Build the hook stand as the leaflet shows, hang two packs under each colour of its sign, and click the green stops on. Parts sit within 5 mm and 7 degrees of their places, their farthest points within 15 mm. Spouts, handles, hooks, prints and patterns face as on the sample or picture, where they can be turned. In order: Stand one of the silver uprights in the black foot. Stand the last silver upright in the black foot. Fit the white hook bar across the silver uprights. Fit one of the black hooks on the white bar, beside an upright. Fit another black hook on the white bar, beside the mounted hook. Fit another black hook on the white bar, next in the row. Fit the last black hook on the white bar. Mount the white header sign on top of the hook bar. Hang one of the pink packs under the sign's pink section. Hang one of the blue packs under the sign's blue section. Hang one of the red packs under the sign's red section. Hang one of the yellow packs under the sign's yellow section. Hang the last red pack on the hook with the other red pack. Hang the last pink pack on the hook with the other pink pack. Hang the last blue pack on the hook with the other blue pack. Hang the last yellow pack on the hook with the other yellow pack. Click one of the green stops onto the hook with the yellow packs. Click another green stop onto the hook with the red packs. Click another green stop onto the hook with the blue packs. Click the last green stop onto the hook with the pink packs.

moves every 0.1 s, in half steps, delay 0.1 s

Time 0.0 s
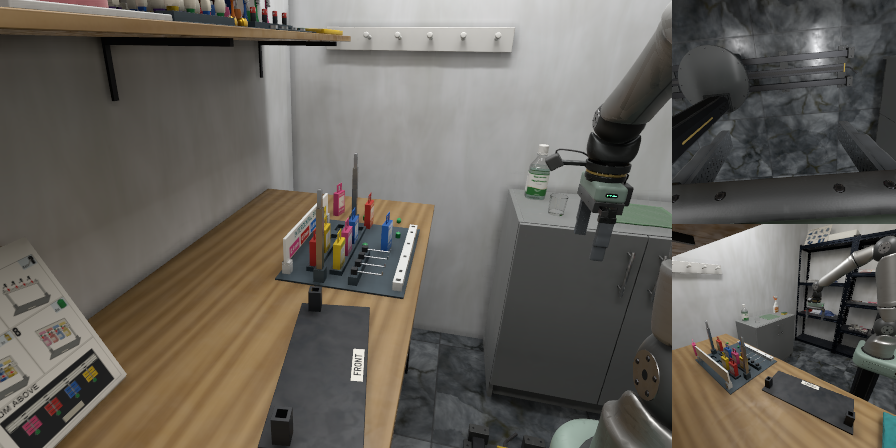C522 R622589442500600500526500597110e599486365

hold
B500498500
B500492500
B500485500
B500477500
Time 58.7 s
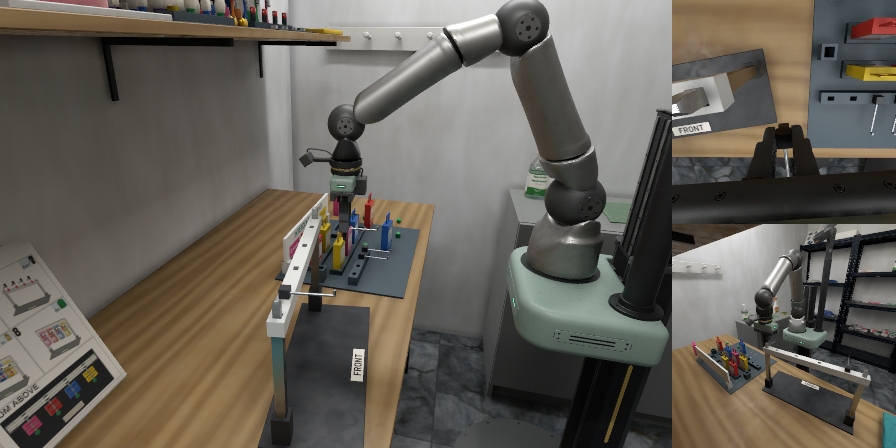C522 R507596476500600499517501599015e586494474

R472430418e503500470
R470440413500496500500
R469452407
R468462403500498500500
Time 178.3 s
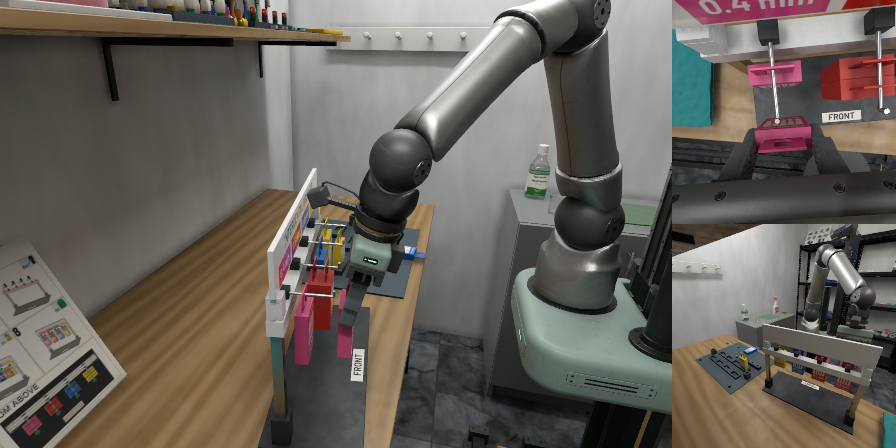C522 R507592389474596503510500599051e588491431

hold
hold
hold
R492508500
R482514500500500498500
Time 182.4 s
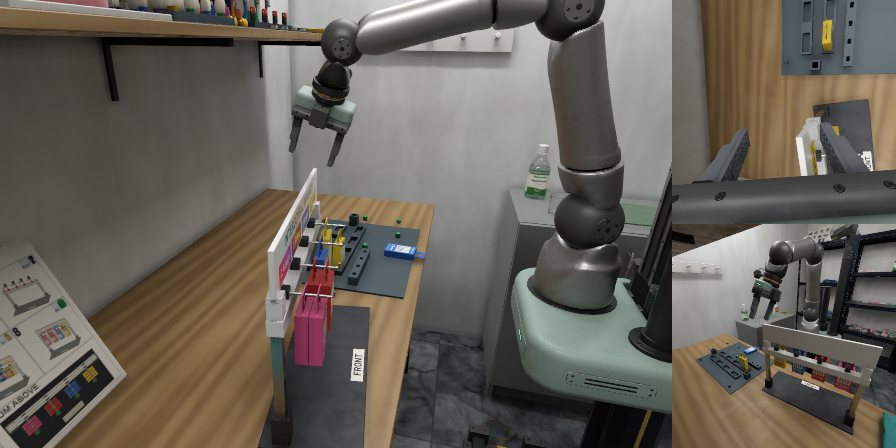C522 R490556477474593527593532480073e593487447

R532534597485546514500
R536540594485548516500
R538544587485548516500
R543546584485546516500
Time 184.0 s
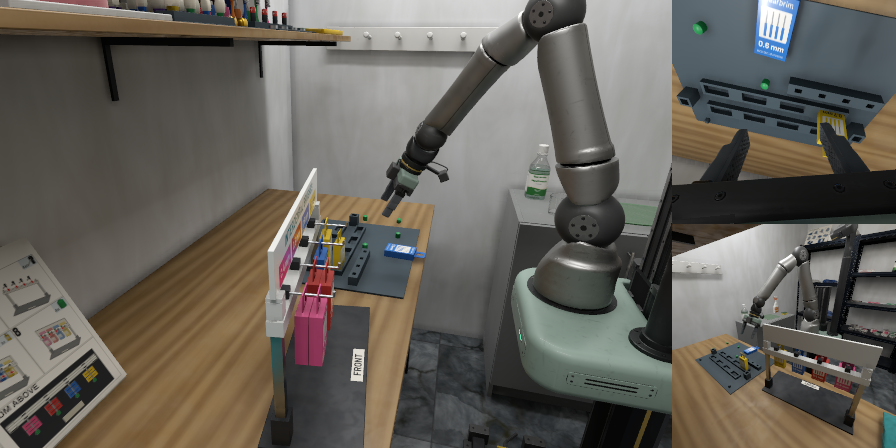C522 R538606533457588520492519402073e598488469

R571568511487522515500
R568570508487520515500
R563570505489520515500
R557566505491518515500
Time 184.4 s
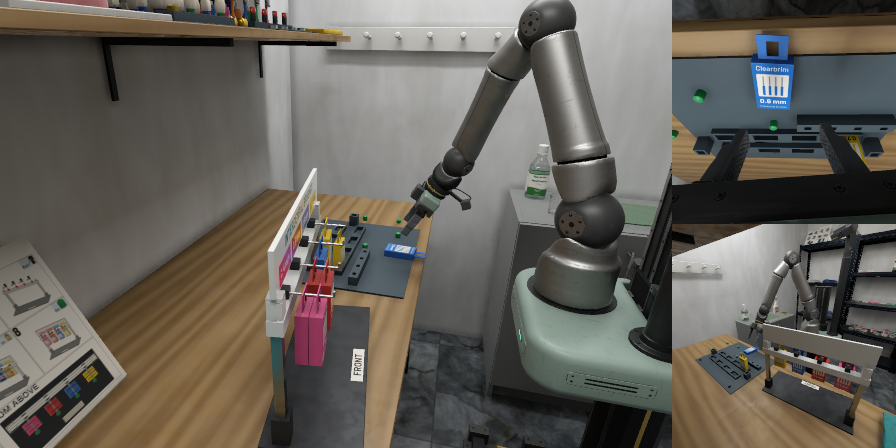C522 R553621536450584519475507404073e602492484

R542552502495512512500
R525534502496508507500
R513516501
hold
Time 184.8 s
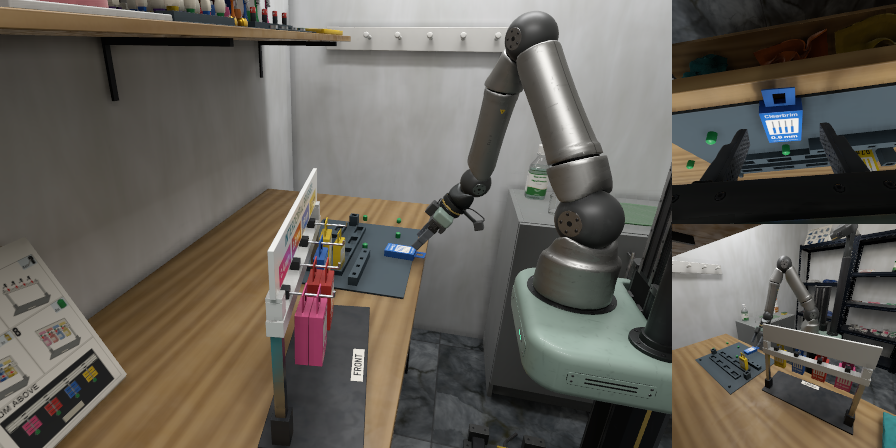C522 R561631536446581520466500406073e601498495

hold
R492510502
R485522506
R478536510
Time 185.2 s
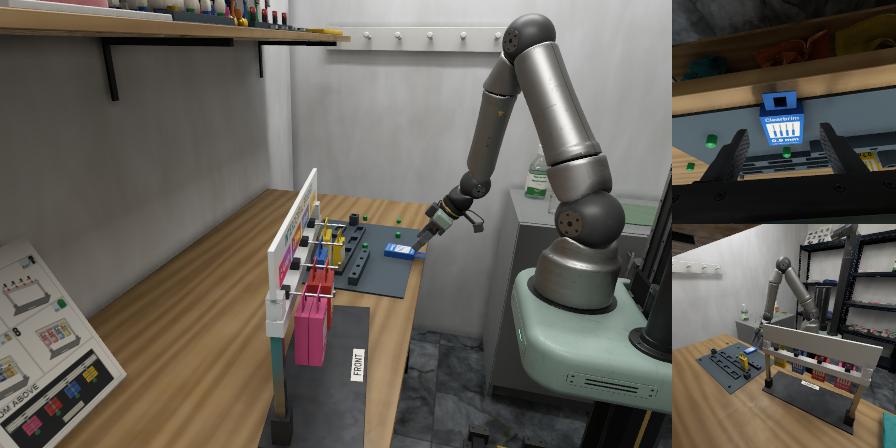C522 R560633536446582520466500406073e600499496

R472542511
R476536510
R483526506500500500476
R492512502
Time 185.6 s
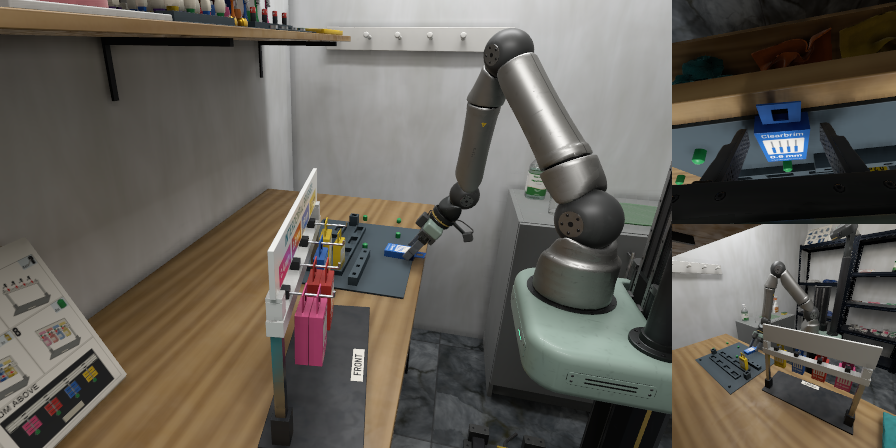C522 R555641539446582520466500406073e593506502

hold
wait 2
R500500500500500500496
R500498500
R500490500
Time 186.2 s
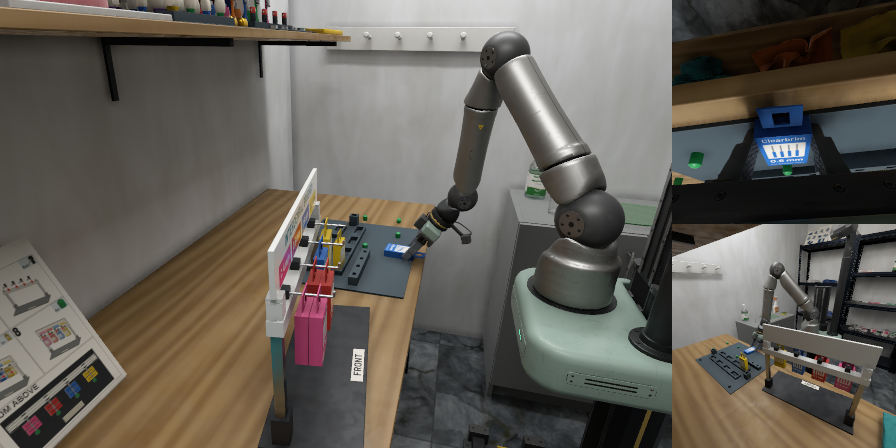C522 R554642539446582520466500406051e592507503

R500478498500496502500
R494470491501488504500
R489468480501478506500
R479464464504468507500
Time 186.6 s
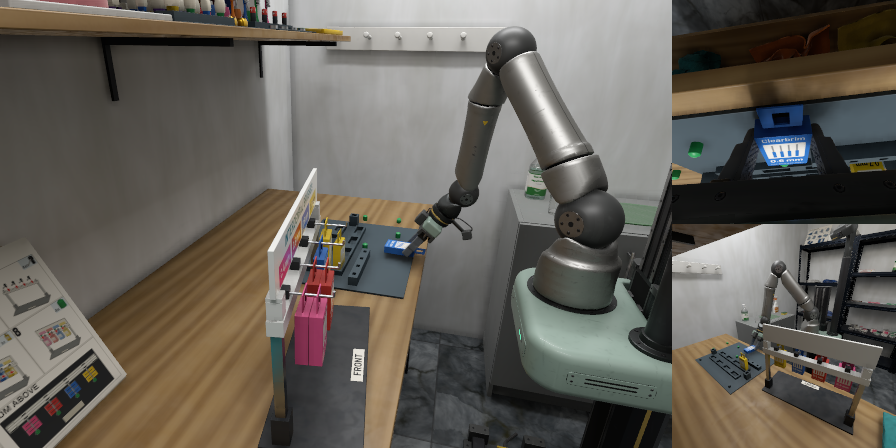C522 R554638538444581518470500405051e594504501

R471464448506458507500
R464468429507452504500
R459472415507448504500
R459476407509448504500
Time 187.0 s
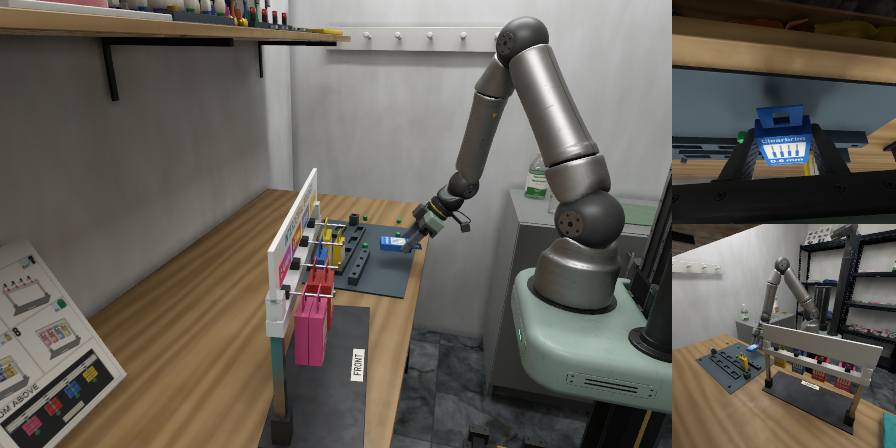C522 R548630527437578503499504400051e597500496

R457480401509448504500e497484470
R459482399509450502500
R463482398511450501500
R464480396511450503500
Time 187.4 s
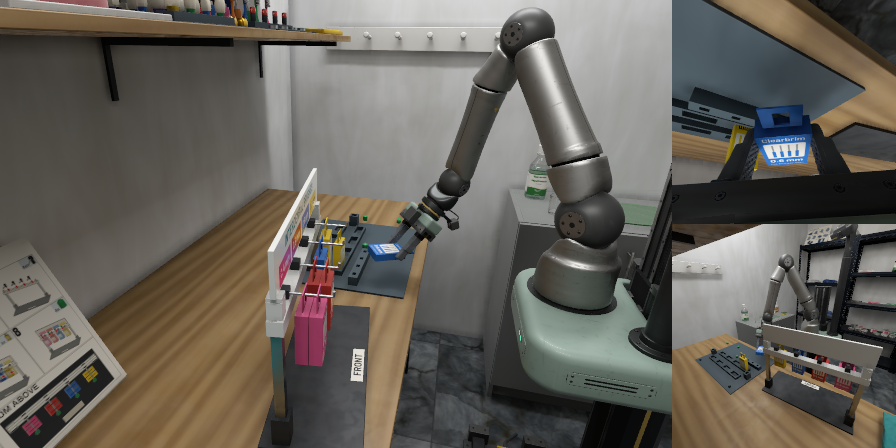C522 R540626508437577486533510406051e596496489

R466480397511452503500
R471482398511452503500
R472482396511452503500
R472480396512454505500
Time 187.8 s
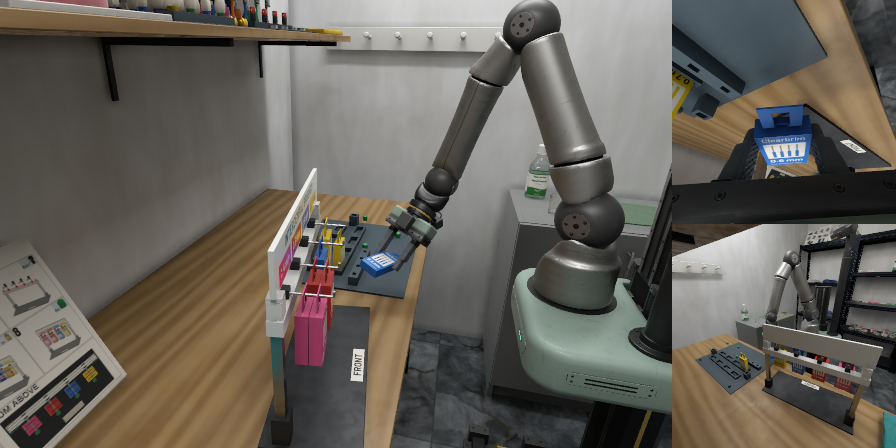C522 R531622482445578469568520430051e594493480

R475478397512454507500
R477478399515454509500
R479478398516454508500
R481476398516454508500
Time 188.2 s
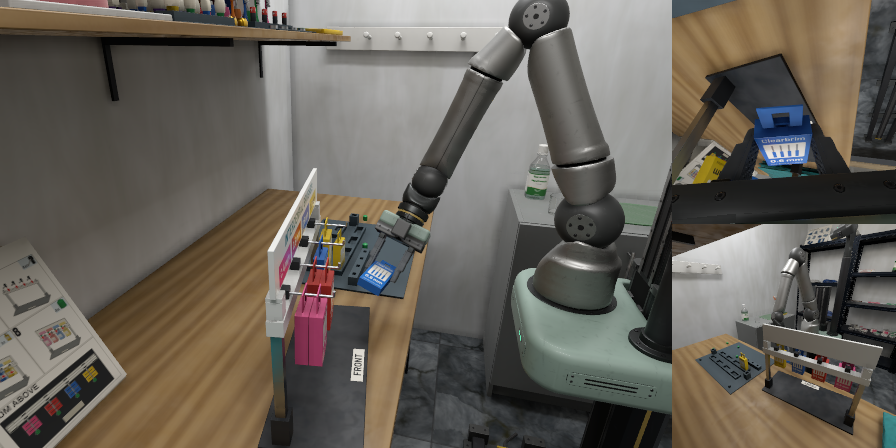C522 R526617459454579459587530460051e593491470

R483476397516456508500
R483476397519456510500
R483476399521456511500
R484474401522456513500
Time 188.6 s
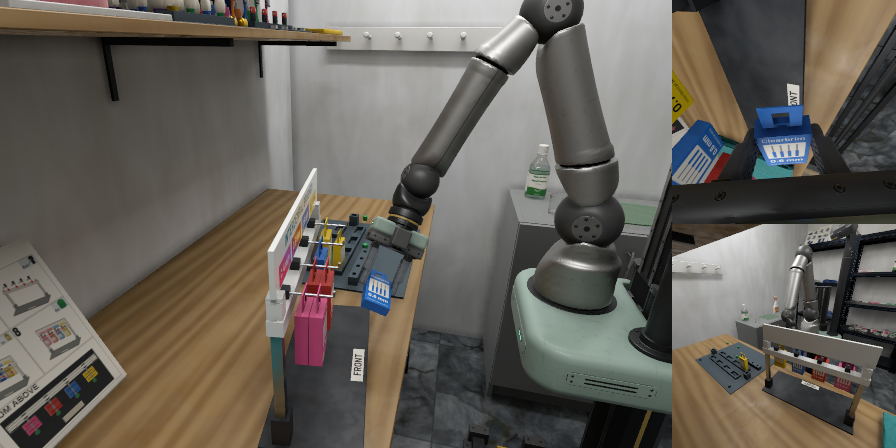C522 R522612437464582456592539496051e594488461

R486474401524456515500
R486474402526458514500
R485472405527460516500
R486472411529460518500
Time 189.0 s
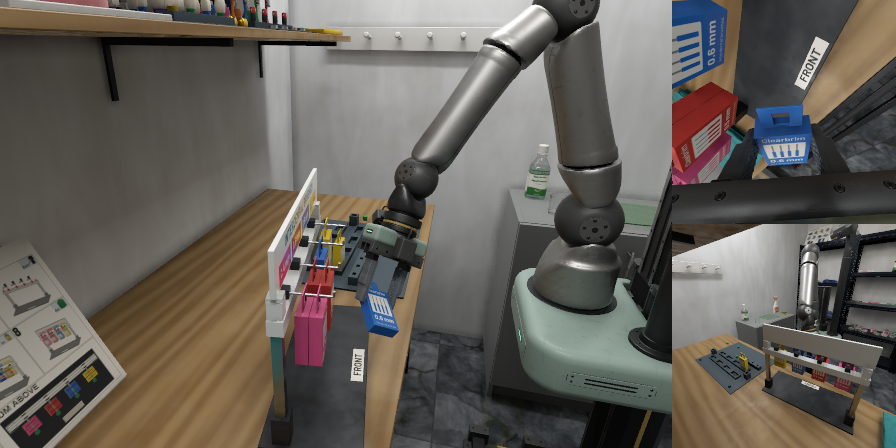C522 R519607417468586460584545530051e595487451

R487472413531462517500
R488474418531464519500
R490474424532466521500
R489472431535466524500
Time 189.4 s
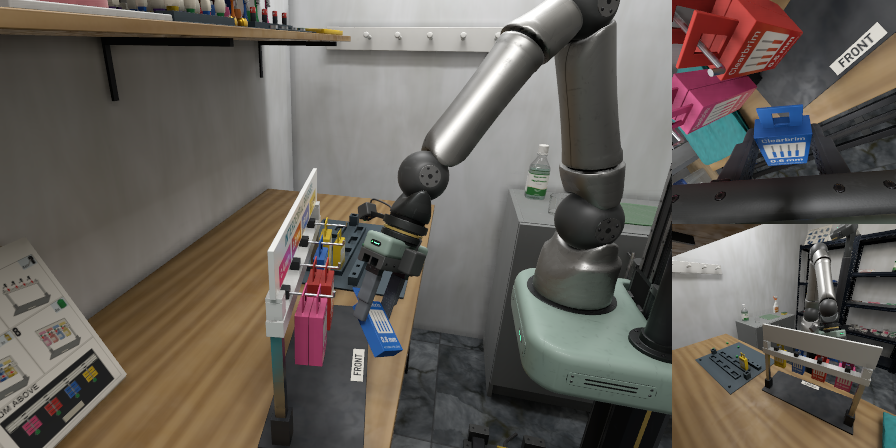C522 R516600395467590472562543565051e596487441

R489474439535470526500
R490474451536474528500
R491474465535476533500
R492472477533478535500
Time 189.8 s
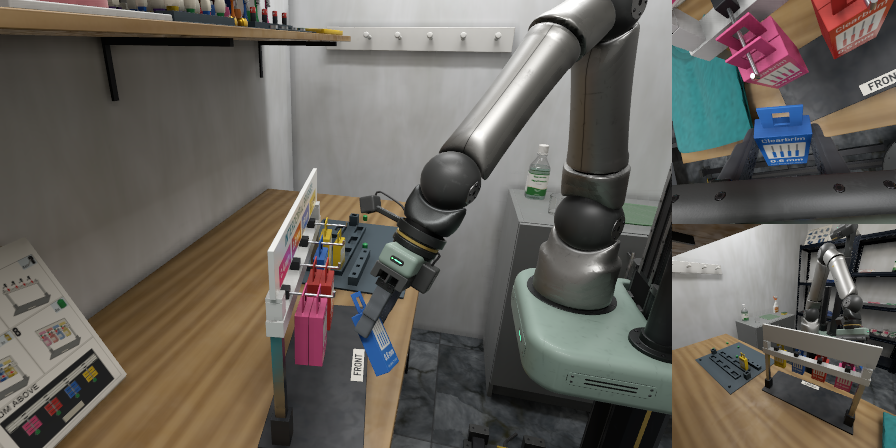C522 R514595383456589485540534585051e600487430

R495472489534480537500
R494474499532484539500
R496476507530488538500
R495478505526492531500
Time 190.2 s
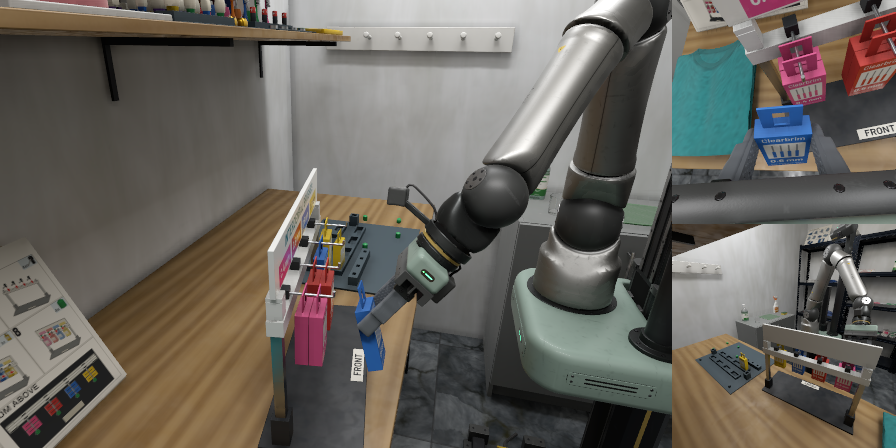C522 R513589379435576497518518597051e607488423

R495484503522496523500
R496490499516498517500
R497494497511498510500
hold
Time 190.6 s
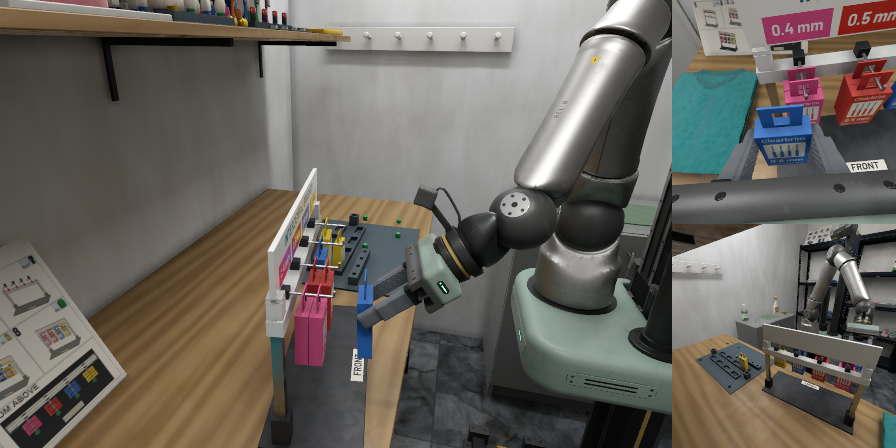C522 R512585380420560507510502599051e608488420

hold
hold
B500496500
B500486500
R500498502 B500472500
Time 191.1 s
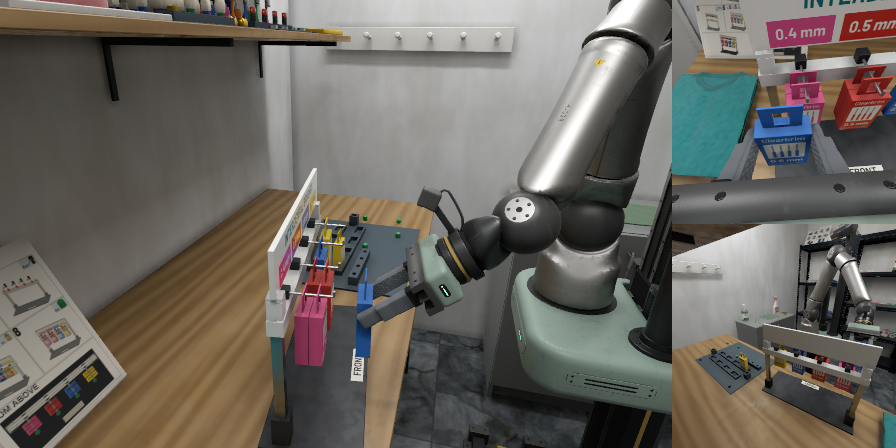C522 R511585380419558508510501600051e608489419

B500459500
B500448500
B501442500
B501440499
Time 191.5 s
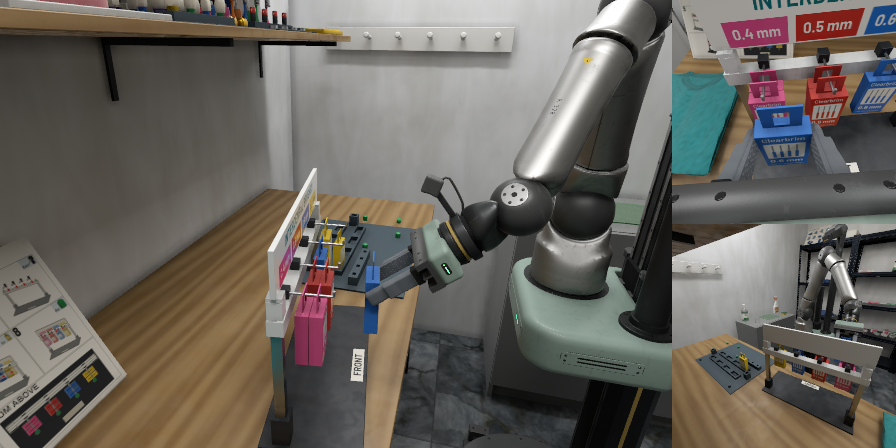C522 R516585396419558508510501600051e613489435

B499443499
B500449500
B501459500
R498502500502500500500 B500472500
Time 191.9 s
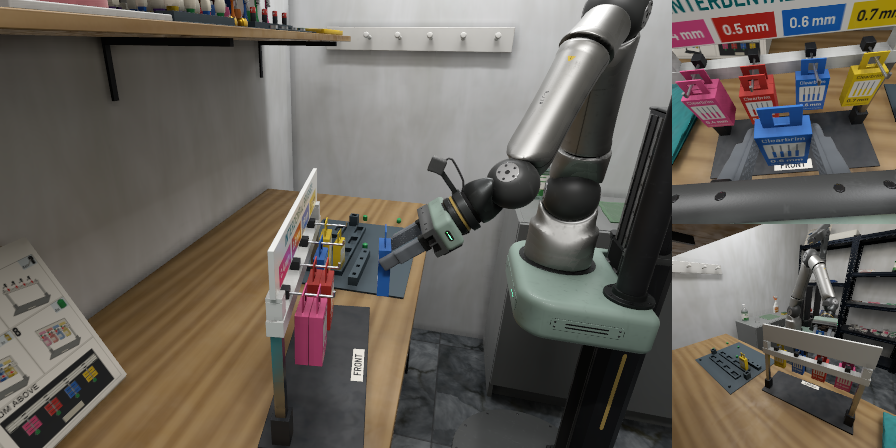C522 R522584418419558508510501600051e619488460

R501500498 B500486500
hold
hold
hold
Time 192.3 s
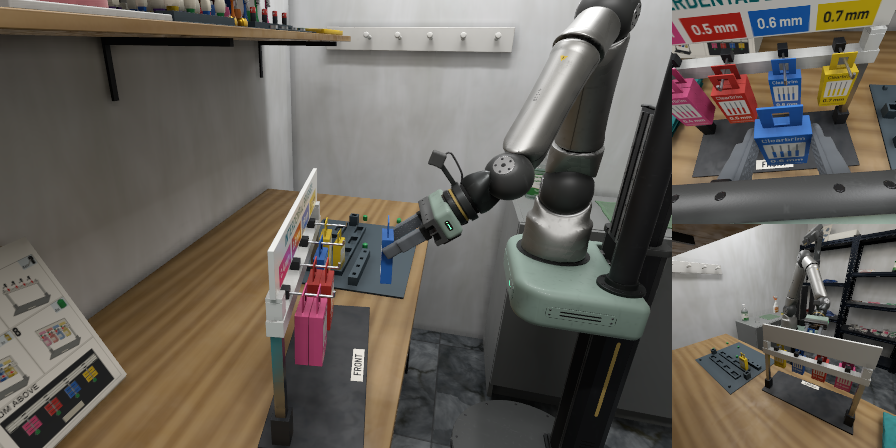C522 R524585429419558508510500600051e621489467

hold
hold
hold
R494504501
R484510504
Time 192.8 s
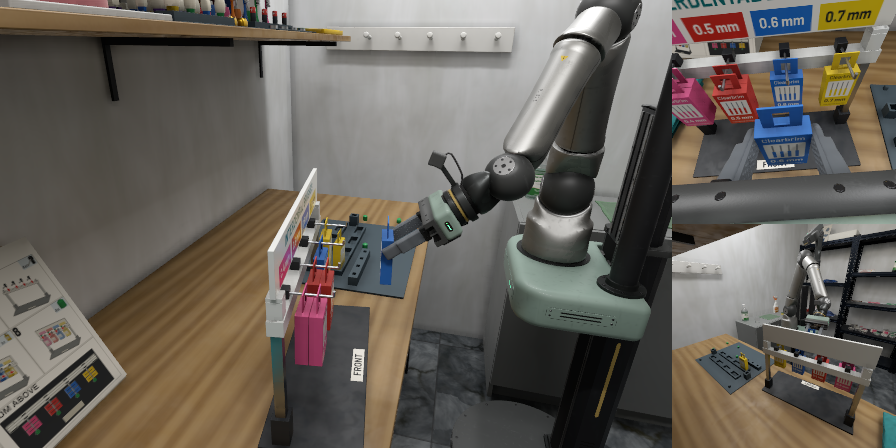C522 R524585428419558508510500600051e621489467

R471518509
R460526514
R454528513
R455524511
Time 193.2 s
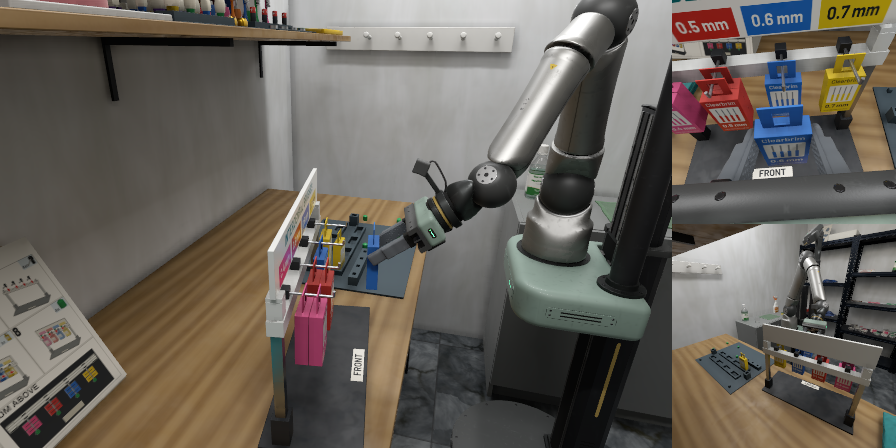C522 R517589430419558508510500600051e618491463

R465516507
R478508503
R490504502
R498500500
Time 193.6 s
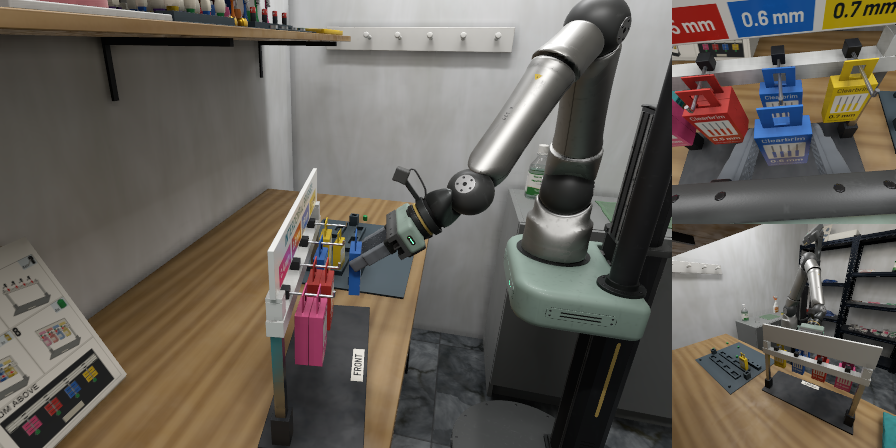C522 R511592432419558508510500600051e613494459

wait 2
R500500500
hold
R494504501
R486508501501500504500
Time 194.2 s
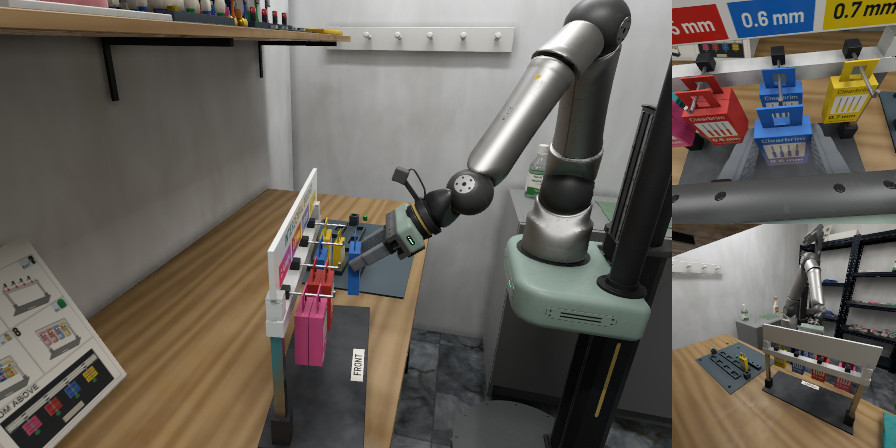C522 R510592432419558508510500600051e613494459

R474510502
R464508503
R462510505500500502500
R470512503
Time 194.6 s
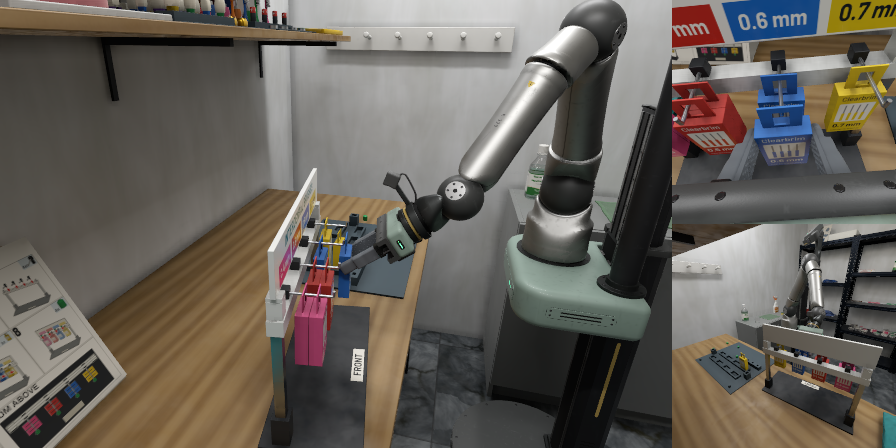C522 R505594432418557508510500599051e609496456

R482512502500500500513
hold
hold
hold
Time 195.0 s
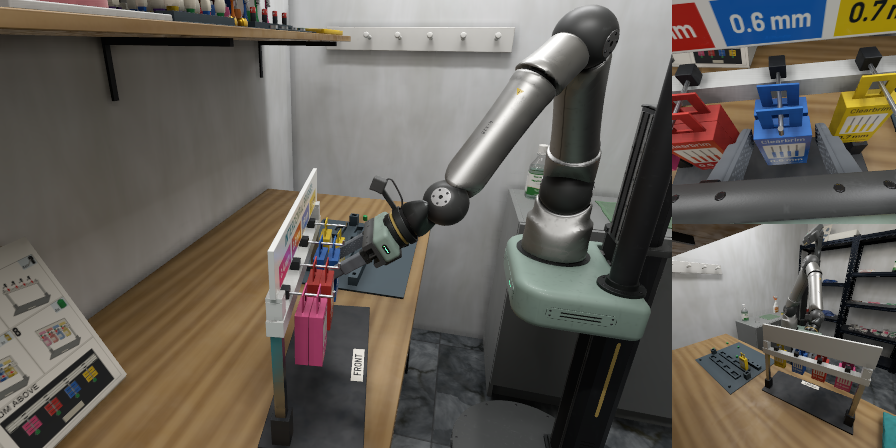C522 R500596433418556509510500599064e606498454

R506496499
R516488498
R528480497e528484512
R540472496500500498500
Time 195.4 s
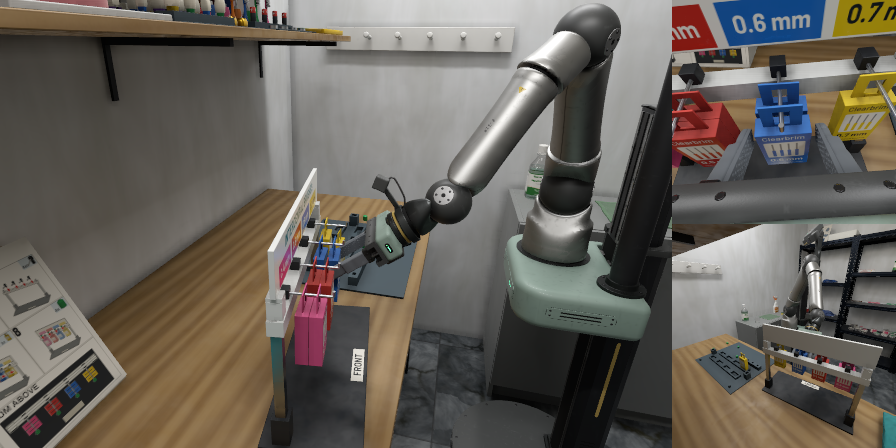C522 R502595432418556509510499599064e607497455

R543478506498502490500
R534490520495506481500
R526508547495508472500
R523518577494508467500
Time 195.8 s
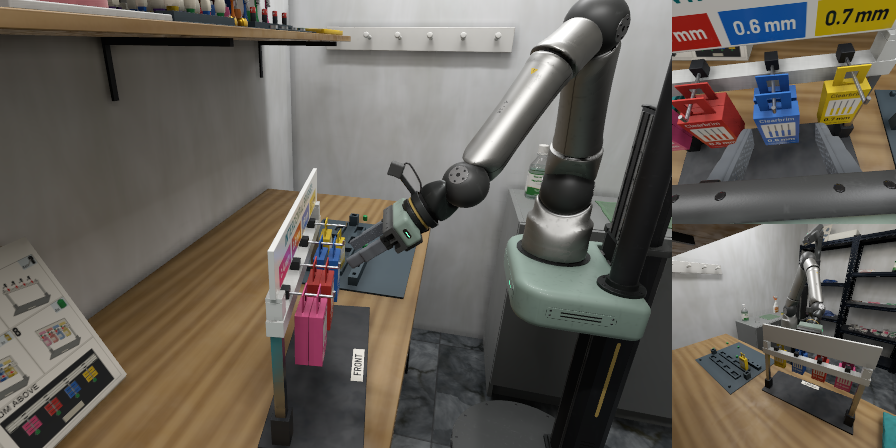C522 R510591433421560509511500599064e613492461

R520522598493508465508
R516522605496508466500
R510518607496506468500
R502512609497506472500
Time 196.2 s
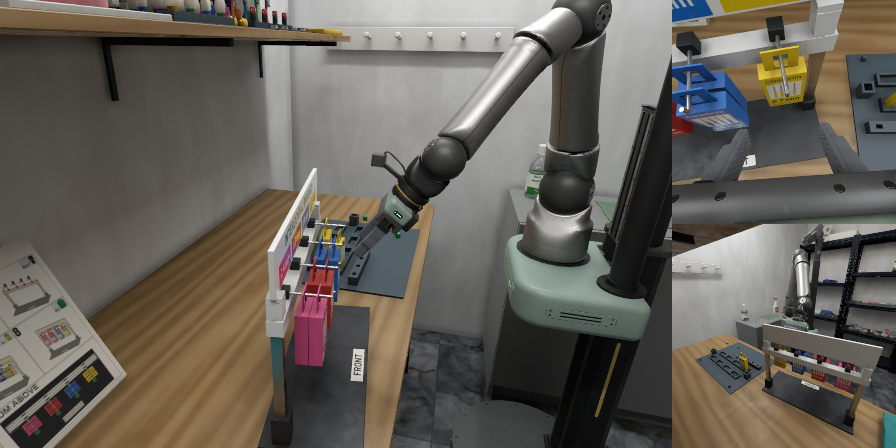C522 R514595454441580511518501598072e612489475

R496510610497504478500
R493514605496504483500
R491520605496504484500
R491526605496502484500
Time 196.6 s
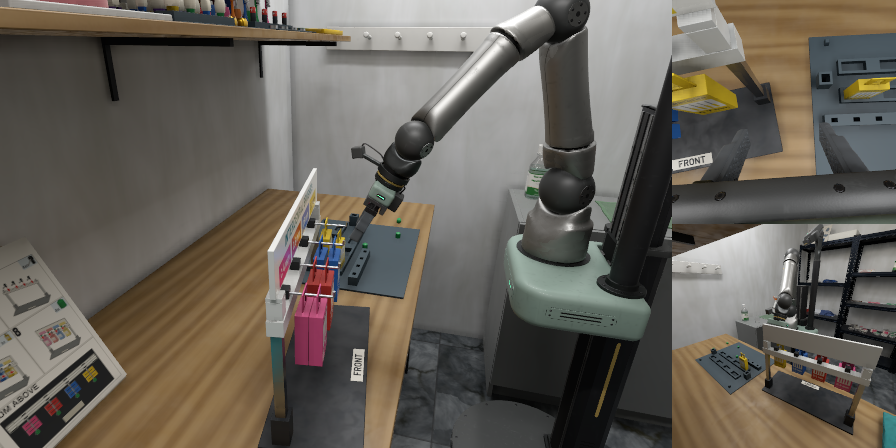C522 R514598478456589510522500597072e608488486

R491530605497502486500
R490534603497504486500
R491538597497504486500
R490544587497502488500
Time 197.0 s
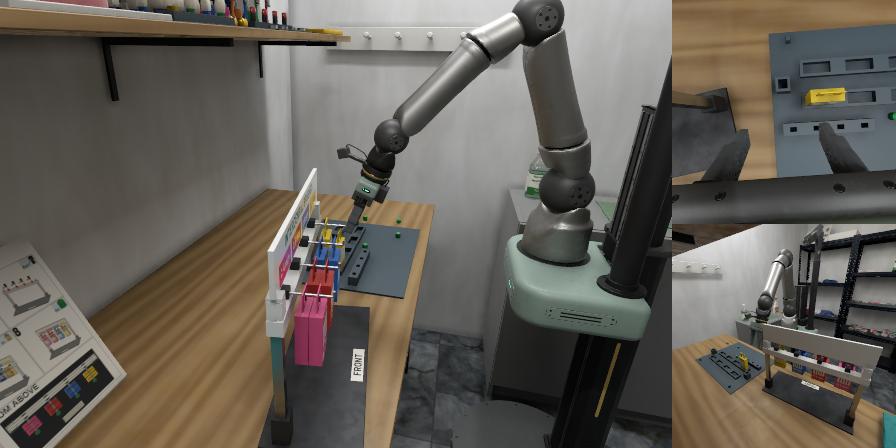C522 R512603498465593508524500597072e600490495

R492540566498502490500
R493530539498502492500
R496518517
R499508506
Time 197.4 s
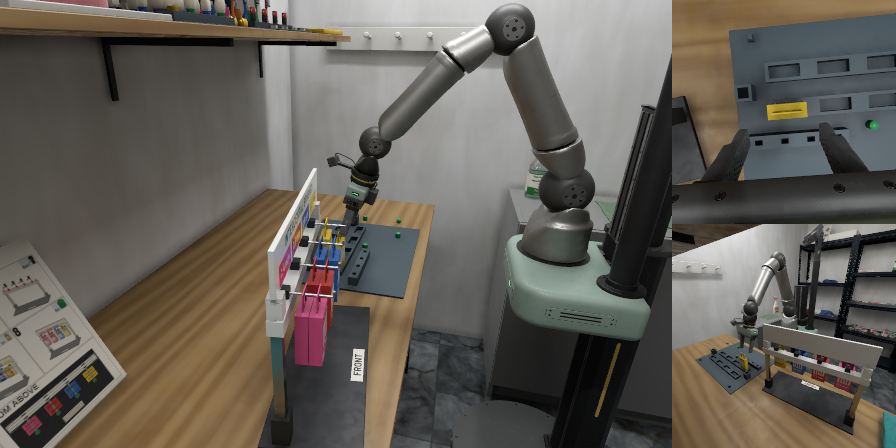C522 R510613515474596507526501596072e591495502

hold
R500500500
hold
hold
hold
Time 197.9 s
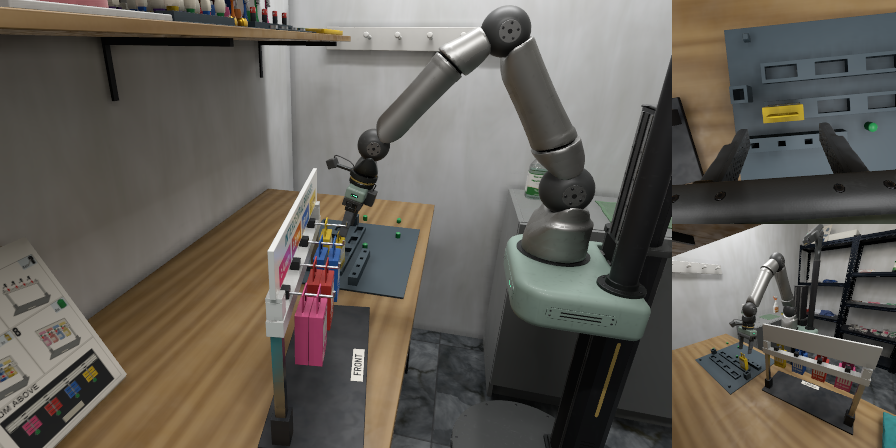C522 R509614516474596507527500596072e590495503

R500500498
R500500498500500498500
hold
hold
hold
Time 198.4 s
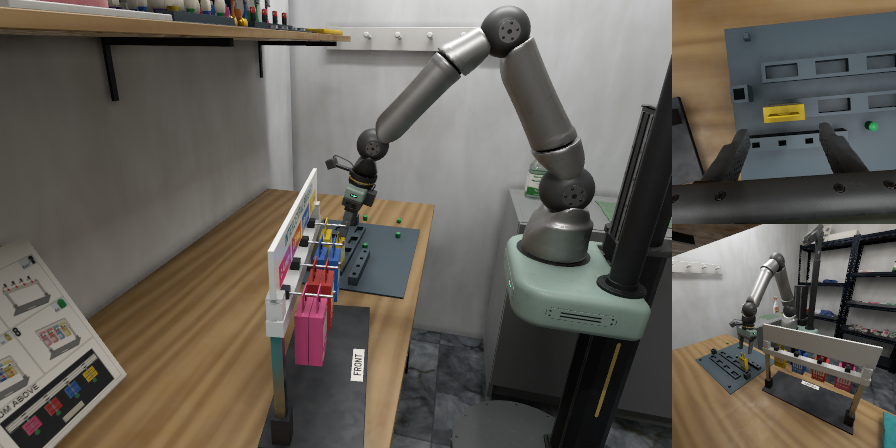C522 R509614516475597507527500596072e590495503

R498508500
R494516501
R489530505
R487542505502500501500
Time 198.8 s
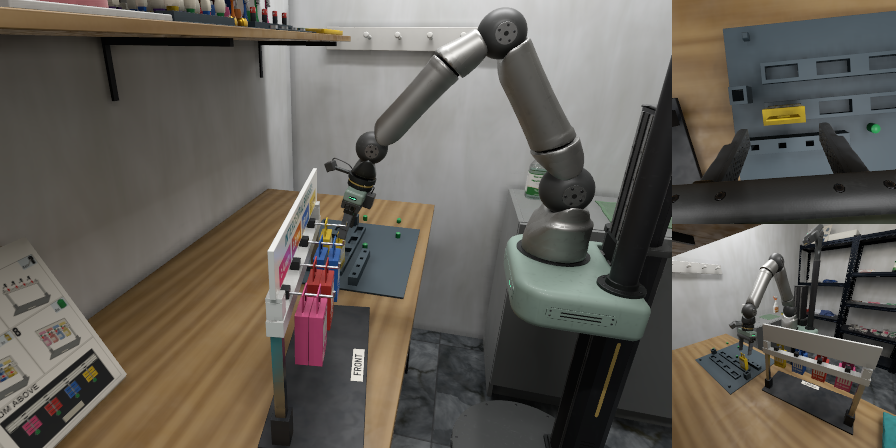C522 R508616516475597507527500596072e588496503

R485548506
R486544503
R491534504
R496522501
